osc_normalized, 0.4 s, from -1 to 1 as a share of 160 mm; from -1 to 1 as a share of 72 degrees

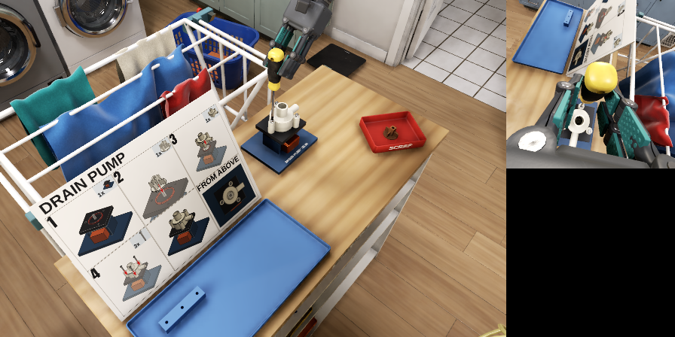R 800 -232 283, 10 65 -75, 99 -14 0, 33. Camera 418 387 817, 37 -51 -78, -80 -60 0

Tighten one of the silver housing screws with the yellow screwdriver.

[0.000, 0.006, -0.019, -0.011, 0.006, 0.000, 0.47]
